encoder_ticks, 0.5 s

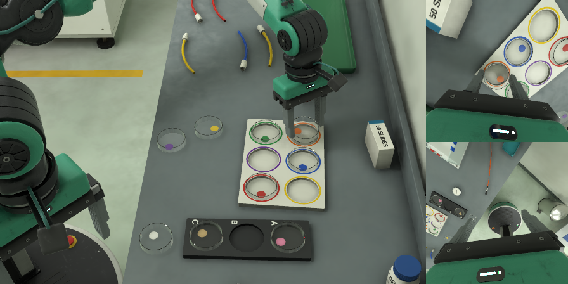R joints 115 12 -92 81 -66 97 -110, 577 24 1125, 0 0 -100, 0 -100 0, 110. L joints 26 99 -40 105 95 -66 -6, 452 601 858, 14 -4 -99, -26 -97 0, 59. Torso joints 554. Camera 999 -64 1685, -55 43 -71, 66 75 -6
3357,2186,1002,2965,1293,3154,791,110,2343,3170,1592,3241,3129,1297,1981,59,554

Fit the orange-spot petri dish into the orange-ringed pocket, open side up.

3357,2186,1002,2965,1293,3154,792,110,2340,3191,1555,3249,3147,1379,1968,55,554
